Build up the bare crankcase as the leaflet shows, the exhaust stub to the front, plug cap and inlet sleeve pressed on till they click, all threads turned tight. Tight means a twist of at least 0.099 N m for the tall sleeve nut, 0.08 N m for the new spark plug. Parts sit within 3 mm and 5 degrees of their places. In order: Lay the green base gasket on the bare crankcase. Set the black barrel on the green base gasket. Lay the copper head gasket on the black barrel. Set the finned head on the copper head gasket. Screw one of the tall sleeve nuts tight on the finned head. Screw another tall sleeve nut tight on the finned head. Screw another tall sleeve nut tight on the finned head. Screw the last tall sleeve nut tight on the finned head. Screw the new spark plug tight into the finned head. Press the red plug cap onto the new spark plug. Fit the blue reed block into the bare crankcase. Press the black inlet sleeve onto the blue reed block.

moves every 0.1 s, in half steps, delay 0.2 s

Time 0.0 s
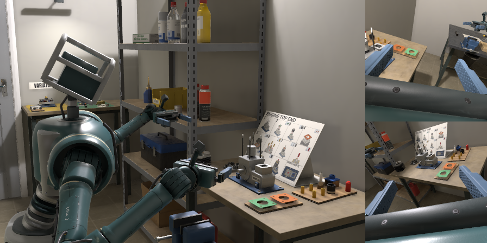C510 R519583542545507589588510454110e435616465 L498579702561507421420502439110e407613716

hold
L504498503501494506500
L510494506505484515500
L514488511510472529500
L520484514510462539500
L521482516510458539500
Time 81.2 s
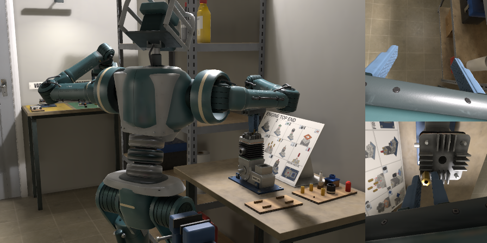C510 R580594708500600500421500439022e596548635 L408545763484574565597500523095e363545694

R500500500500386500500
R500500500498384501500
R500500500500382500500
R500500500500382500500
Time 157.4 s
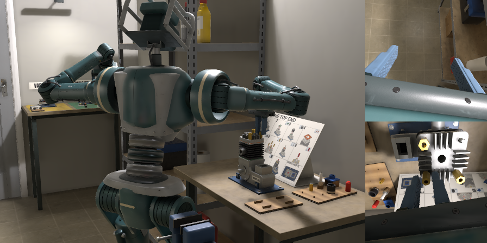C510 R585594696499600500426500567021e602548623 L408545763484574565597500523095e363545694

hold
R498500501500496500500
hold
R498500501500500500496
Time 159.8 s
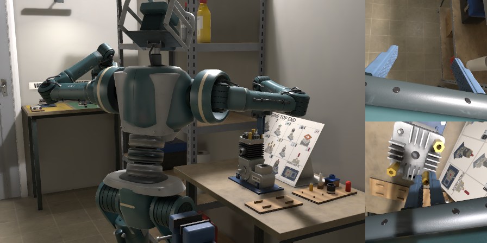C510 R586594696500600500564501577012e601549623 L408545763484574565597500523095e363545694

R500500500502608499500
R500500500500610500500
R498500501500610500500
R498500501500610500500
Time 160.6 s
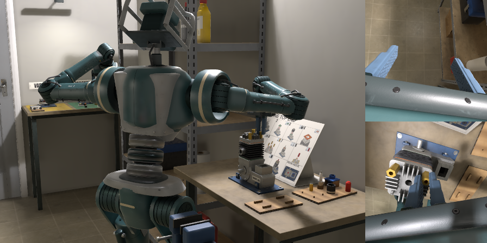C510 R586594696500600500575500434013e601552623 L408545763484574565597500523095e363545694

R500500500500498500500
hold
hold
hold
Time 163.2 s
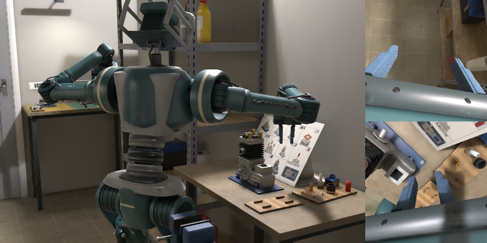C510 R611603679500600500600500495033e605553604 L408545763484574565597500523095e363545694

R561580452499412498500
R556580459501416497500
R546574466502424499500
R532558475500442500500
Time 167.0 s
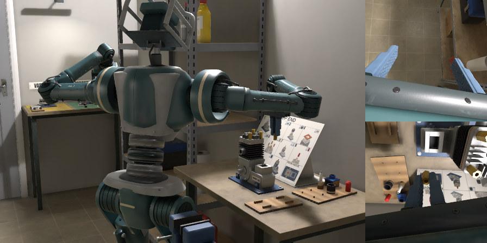C510 R595590679500600500431500572012e605547606 L408545763484574565597500523095e363545694

R418498569500438500500
R423508565500442500500
R436516551500454500500
R453518536501466502500
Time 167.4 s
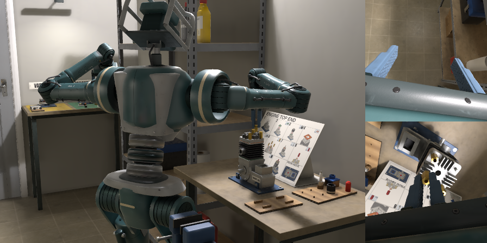C510 R577585694500600499406500533012e601546625 L408545763484574565597500523095e363545694

R476510519501482502500
hold
R500500500502500499500
hold
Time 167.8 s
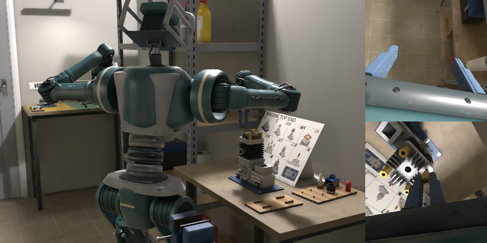C510 R567588702499600499400500507012e596547635 L408545763484574565597500523095e363545694

hold
hold
R500504500
R500508500
R500510500
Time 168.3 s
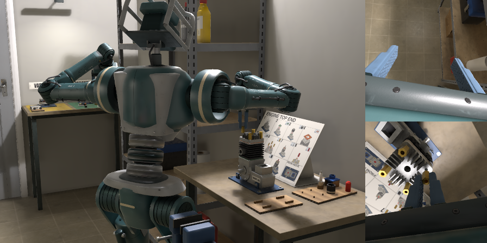C510 R567588702500600500400500507012e597547634 L408545763484574565597500523095e363545694

R500510500
R500510500
R500510500
R500510500
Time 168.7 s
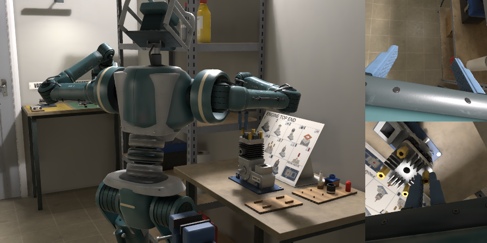C510 R567590702500600500400500508012e597548634 L408545763484574565597500523095e363545694

R500508500
R500508500
R500508500
R500500500
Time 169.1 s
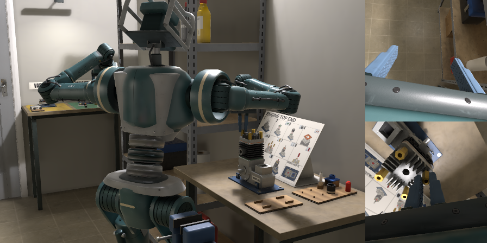C510 R567592702500600500400500508013e597549634 L408545763484574565597500523095e363545694

hold
hold
hold
hold
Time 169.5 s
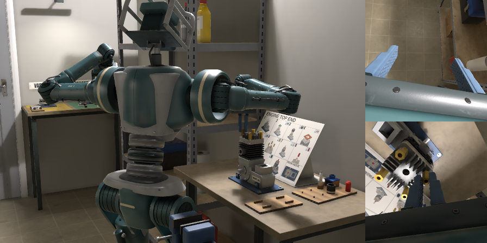C510 R567592702500600500400500508012e597549634 L408545763484574565597500523095e363545694

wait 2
R501500502500508500500
R501500502500546500500
R501500502500588500500
R501500502500608500500
R501500502500612500500
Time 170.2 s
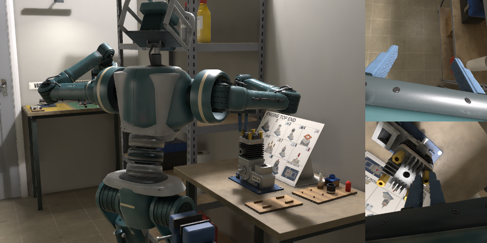C510 R567592702500600500408500539012e596549634 L408545763484574565597500523095e363545694

R501500502500614500500
R501500502502612499500
R501500502502612499500
R501500502503612501500
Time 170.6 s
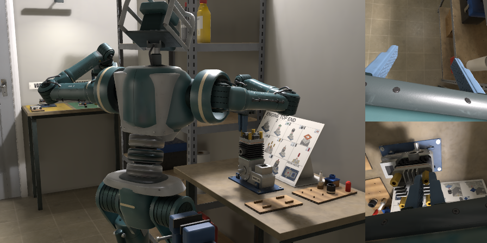C510 R567592702500600499457501590012e596550635 L408545763484574565597500523095e363545694

R501500502503612501500
R500500500502612499500e505486496
R500500500500612500500
R500500500500614500500
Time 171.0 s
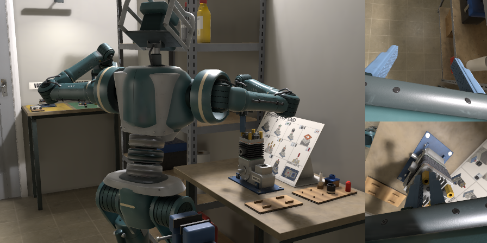C510 R567592702500600500537500593012e596552635 L408545763484574565597500523095e363545694

R500500500502612499500
R500500500502612499500
R500500500500612500500
R500500500500612500500
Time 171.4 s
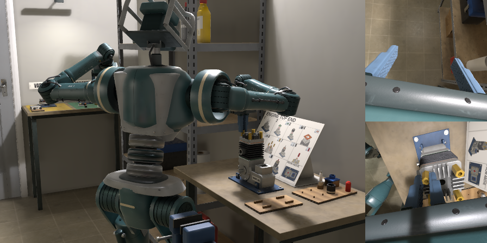C510 R567592703500600500597500525012e596551635 L408545763484574565597500523095e363545694

R500500500502612499500e502494499
R500500500502612499500e505486496
R500500500501612502500
R500500500501612502500
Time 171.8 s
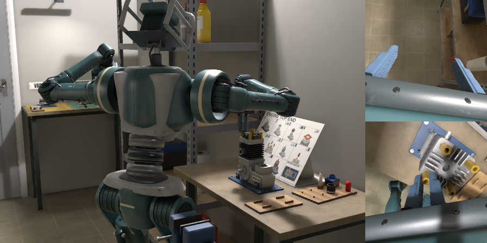C510 R567593702500600500589500455012e596551635 L408545763484574565597500523095e363545694

R500500500500612500500
R500500500500612500500
R500500500502614499500
R500500500502612499500
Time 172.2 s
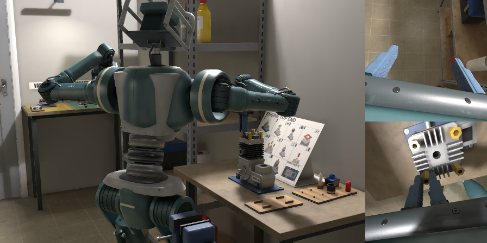C510 R567593702500600500527500404012e596551635 L408545763484574565597500523095e363545694

R500500500501612502500
R498500501501606502510
R498500501500566500509
R500500500500512500500
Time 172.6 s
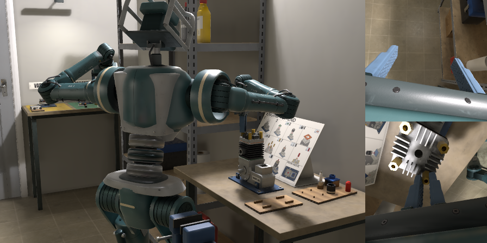C510 R567593702500600500447500415012e595553635 L408545763484574565597500523095e363545694

R502502499500452500500
R500500500500408500500
R500500500500386500500
R500500500500382500500
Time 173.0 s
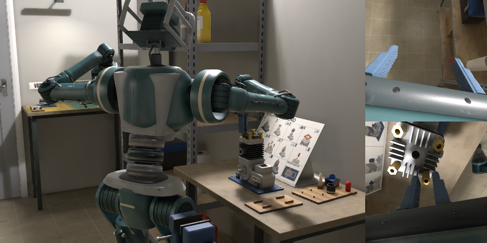C510 R567593702500600500452500412022e595554635 L408545763484574565597500523095e363545694

R500500500500382500500
R500500500499382498500
R500500500499382498500
R500500500500382500500
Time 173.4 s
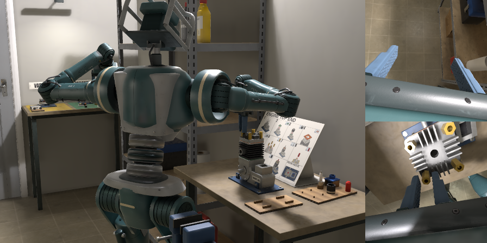C510 R567593702500600500536500407021e596552634 L408545763484574565597500523095e363545694

R500500500498382501500
R500500500500382500500
R500500500500382500500
R500500500500384500500
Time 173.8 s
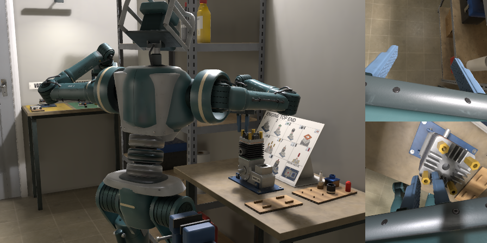C510 R567593702500600500595500467021e596550634 L408545763484574565597500523095e363545694

R500500500500382500500
R500500500500382500500
R500500500499382498500
R500500500499382498500
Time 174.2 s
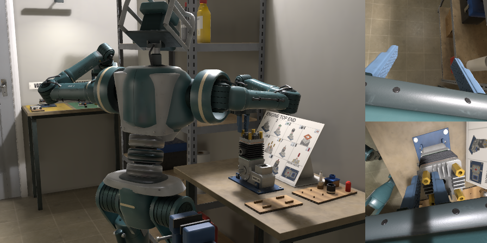C510 R567593702500600500586500551021e597549634 L408545763484574565597500523095e363545694

R500500500500382500500
R500500500498382501500
R500500500500384500500
R500500500500382500500
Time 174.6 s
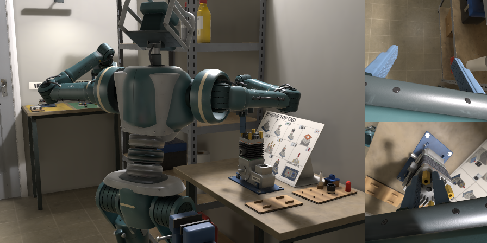C510 R567593702500600500517500599021e597548634 L408545763484574565597500523095e363545694

R500500500499382498500
R500500500499382498500
R500500500498382501500
R500500500498390501487
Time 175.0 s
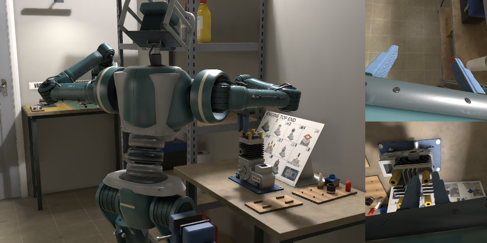C510 R567593702500600500436500577021e597547634 L408545763484574565597500523095e363545694

R500500500500430500500
hold
R500500500500496500500
R500500500500508500500
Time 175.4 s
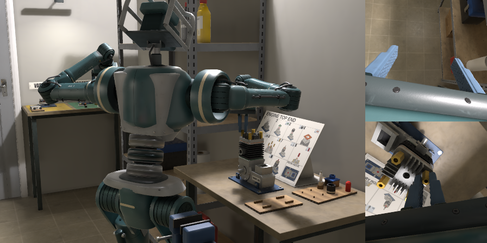C510 R567593702500600500403500523013e597546634 L408545763484574565597500523095e363545694

R500500500500548500500
R500500500500592500500
R500500500500614500500
R500500500500618500500
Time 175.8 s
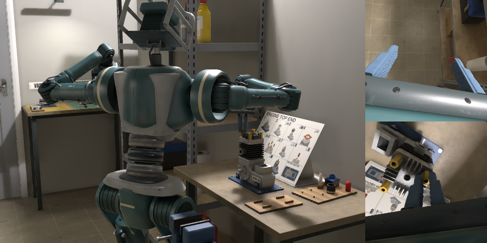C510 R567593702500600500411500545013e597546634 L408545763484574565597500523095e363545694

R500500500500618500500
R500500500502618499500
R500500500502618499500
R500500500500618500500e500498500
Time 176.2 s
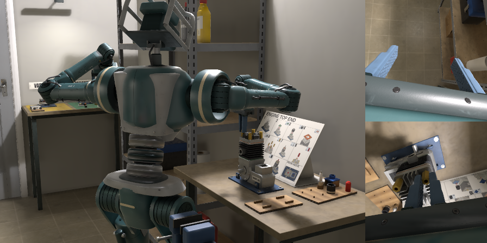C510 R567593702500600499477500597012e597547634 L408545763484574565597500523095e363545694

R500500500500618500500
R500500500502618499500
R500500500502618499500
R500500500502620499500
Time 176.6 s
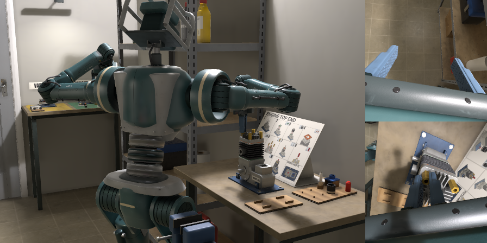C510 R567593702500600499568500574012e597548634 L408545763484574565597500523095e362545694

R500500500503620501500
R500500500503618501500
R500500500500618500500
R500500500500618500500
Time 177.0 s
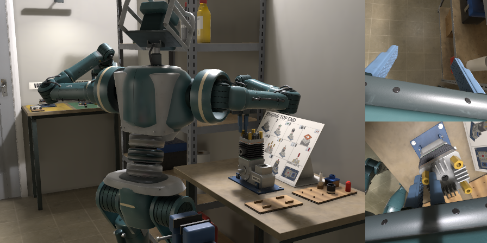C510 R567593702500600500600500506012e596549634 L408545763484574565597500523095e362545694

R500500500500618500500
R500500500500618500500
R500500500500618500500
R500500500500618500500
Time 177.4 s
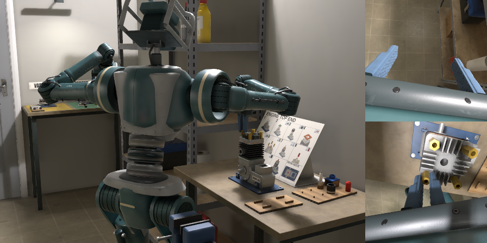C510 R567593702500600500561500420012e596551634 L408545763484574565597500523095e362545694

R500500500502620499500
R500500500502620499500
R500500500500618500500
R500500500501610502500
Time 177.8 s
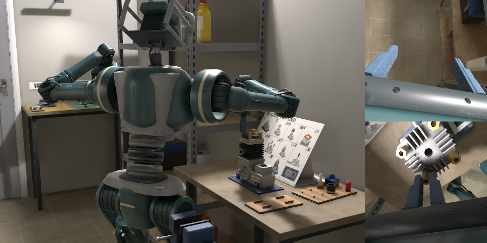C510 R567593702500600500488500401012e596552635 L408545763484574565597500523095e362545694

R500500500501570502500
R500500500500526500500
hold
hold
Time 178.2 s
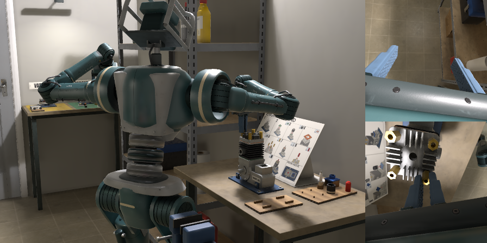C510 R567593702500600500432500427012e595554635 L408545763484574565597500523095e362545694

R500500500500498500510
R500500500500488500509
R500500500500448500500
R500500500500408500500
R500500500500388500500
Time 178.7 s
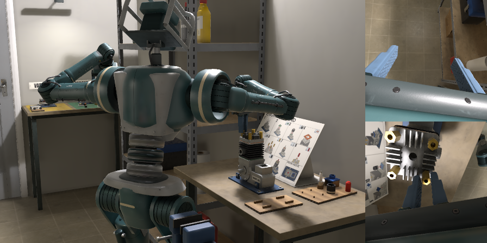C510 R567593702500600500434500425022e595554635 L408545763484574565597500523095e362545694

R500500500499382498500
R500500500499382498500
R500500500500382500500
R500500500500382500500
